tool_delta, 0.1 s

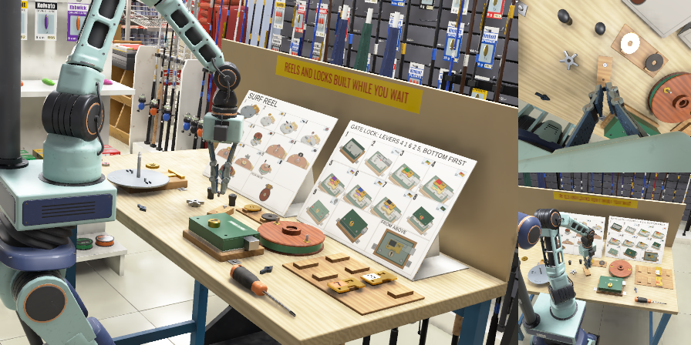R -52 530 1755, 2 100 0, 100 -1 -10, 9. Base. Camera 1480, 3 27 96, 100 -9 0

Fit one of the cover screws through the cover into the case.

R470507484501500491491 B500500500
